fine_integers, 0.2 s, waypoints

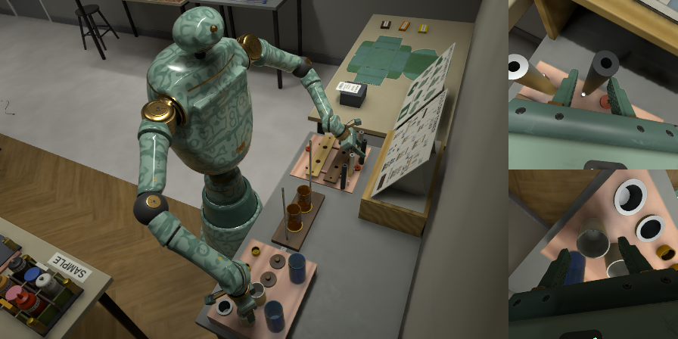R 482 -482 150, 0 1 -100, -92 40 0, 74. L 508 413 80, 66 25 -71, 36 -93 0, 46. Base. Camera 866 -772 1234, -46 53 -72, 82 56 -11
48232,-48170,14969,-17190,26260,64,7371,50758,41283,7995,-27336,-5129,-11318,4600,0,0,0

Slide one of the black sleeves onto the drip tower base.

48201,-48188,15005,-17187,26260,71,7371,51468,41547,7317,-27345,-5120,-11318,4600,-6,2,-4
